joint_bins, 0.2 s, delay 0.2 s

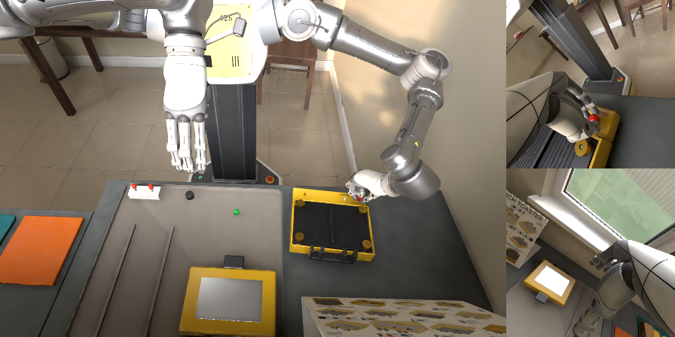R joints 106 40 -67 98 -104 94 -100, 561 38 443, 0 0 -100, 100 0 0, 104, tips 9 -10 133, 25 112 135, 7 113 135, -11 113 131. L joints 19 74 -30 106 108 -95 -108, 409 455 62, 0 0 -100, 73 69 0, 8, tips 17 -38 134, 25 -63 135, 7 -62 135, -11 -47 60. Torso joints 723. Base. Camera 949 150 836, -64 -3 -77, -4 100 0

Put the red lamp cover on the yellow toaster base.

128 128 128 128 128 128 128 255 128 128 128 128 128 128 128 128 128 128 128 128 128 128 128 128 128 128 128 0 128 128 128 128 128 128 128 128 128 128 128 128 128 128 128 128
